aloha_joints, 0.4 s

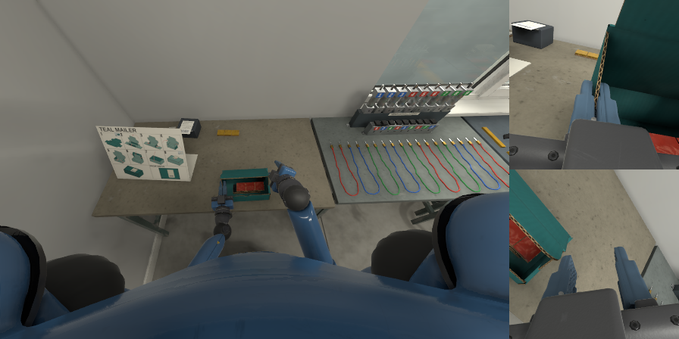R joints -21 -17 141 -12 -71 -47, 460 -115 269, 81 10 -58, 56 -45 70, 45. L joints -28 -19 91 -118 -34 124, 483 123 118, 100 2 -1, 2 -100 2, 6. Torso joints 727. Base. Camera 99 -5 858, 53 -4 -85, -7 -100 0
[-0.495, -0.337, 1.588, -2.056, -0.591, 2.160, 0.07, -0.375, -0.293, 2.456, -0.215, -1.237, -0.814, 0.48, 0.727, 0.000, 0.000, 0.000]

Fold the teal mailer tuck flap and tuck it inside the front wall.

[-0.496, -0.336, 1.587, -2.055, -0.591, 2.159, 0.00, -0.569, -0.092, 2.366, -0.366, -1.511, -0.966, 0.48, 0.727, 0.000, 0.000, 0.000]
